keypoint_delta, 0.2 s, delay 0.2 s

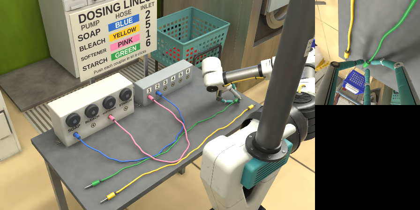R 373 1005 1275, 51 81 30, -61 9 79, 25, tips 0 -19 200, 15 10 198, -17 10 200. Base. Camera 1024, 0 63 78, 100 0 0

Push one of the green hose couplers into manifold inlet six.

R501515500493500509506499492t500504500i500498501m508495500 B500500500
